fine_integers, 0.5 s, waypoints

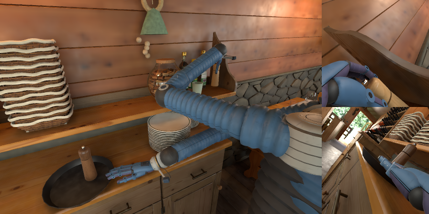R 440 636 919, 8 48 -87, 34 81 48, 31, tips 62 120 84, 27 161 111, 4 173 117, -18 163 112. L 768 -166 1351, 36 -29 -88, -70 54 -47, 49, tips 15 -9 145, 23 -74 142, 6 -73 142, -11 -68 137. Camera -116 731 1558, 83 -40 -39, -45 -89 -4
43993,63643,91883,-5565,-29788,-7846,3148,6212,12012,8399,2714,16067,11062,412,17253,11734,-1819,16286,11193,76819,-16558,135146,-12578,25733,-6384,4906,1484,-926,14456,2326,-7370,14235,580,-7294,14248,-1063,-6771,13746

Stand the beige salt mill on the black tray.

44007,63581,91534,-5645,-29731,-7543,3130,6220,12043,8420,2711,16116,11012,439,17230,11790,-1849,15376,12177,76764,-16421,135558,-12600,25703,-6376,3432,1536,-2044,14561,2223,-6510,14036,583,-6880,14122,-1062,-6847,13744
